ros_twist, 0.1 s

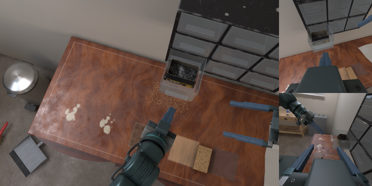R 864 -281 475, 1 90 -43, 100 -1 1, 80. L 842 -117 432, 78 -16 -61, -20 -98 0, 0. Camera 666 -72 1131, 28 9 -96, 31 -95 0

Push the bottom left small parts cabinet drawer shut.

right_twist: {linear: {x: 0.000, y: 0.001, z: 0.000}, angular: {x: 0.00, y: 0.00, z: 0.00}}
right_gripper: {position: 0.080}
left_twist: {linear: {x: 0.037, y: -0.003, z: -0.005}, angular: {x: 0.03, y: 0.06, z: 0.00}}
left_gripper: {position: 0.000}
